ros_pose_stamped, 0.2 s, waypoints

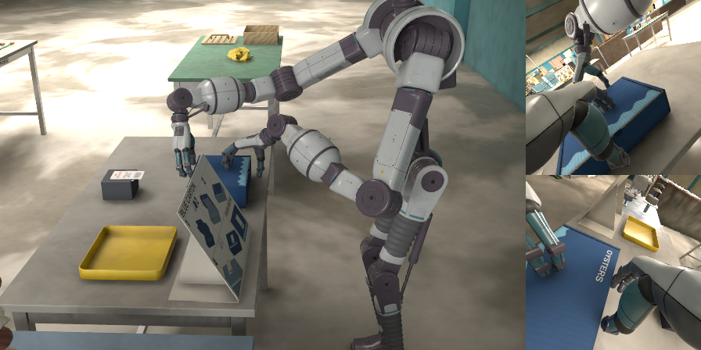R 773 -69 86, -14 -14 -98, 17 97 -16, 66, tips 22 15 153, 34 101 155, 9 101 154. L 569 -29 92, 17 -13 -98, -92 33 -21, 101, tips 21 2 153, 33 -118 155, 9 -120 154. Base. Camera 523 2048 942, -1 -92 -39, -100 2 -1
right_pose: {position: {x: 0.7732, y: -0.0686, z: 0.0859}, orientation: {x: -0.089, y: -0.991, z: 0.074, w: 0.066}}
right_gripper: {position: 0.0661}
right_thumb: {thumb_x: 0.0215, thumb_y: 0.0148, thumb_z: 0.1534}
right_index: {index_x: 0.0336, index_y: 0.1012, index_z: 0.1545}
right_middle: {middle_x: 0.0093, middle_y: 0.1014, middle_z: 0.1544}
left_pose: {position: {x: 0.5691, y: -0.0290, z: 0.0922}, orientation: {x: -0.568, y: 0.815, z: -0.105, w: 0.032}}
left_gripper: {position: 0.1011}
left_thumb: {thumb_x: 0.0212, thumb_y: 0.0023, thumb_z: 0.1532}
left_index: {index_x: 0.0334, index_y: -0.1179, index_z: 0.1548}
left_middle: {middle_x: 0.0089, middle_y: -0.1204, middle_z: 0.1542}
base: {forward: 0.0000, left: 0.0000, turn_left: 0.000}

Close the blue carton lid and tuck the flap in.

right_pose: {position: {x: 0.7735, y: -0.0684, z: 0.0859}, orientation: {x: -0.088, y: -0.991, z: 0.075, w: 0.066}}
right_gripper: {position: 0.0655}
right_thumb: {thumb_x: 0.0214, thumb_y: 0.0151, thumb_z: 0.1534}
right_index: {index_x: 0.0338, index_y: 0.1008, index_z: 0.1544}
right_middle: {middle_x: 0.0093, middle_y: 0.1013, middle_z: 0.1543}
left_pose: {position: {x: 0.5683, y: -0.0285, z: 0.0866}, orientation: {x: -0.569, y: 0.815, z: -0.101, w: 0.029}}
left_gripper: {position: 0.0987}
left_thumb: {thumb_x: 0.0213, thumb_y: 0.0025, thumb_z: 0.1532}
left_index: {index_x: 0.0333, index_y: -0.1177, index_z: 0.1548}
left_middle: {middle_x: 0.0088, middle_y: -0.1150, middle_z: 0.1550}
base: {forward: 0.0001, left: 0.0001, turn_left: 0.000}
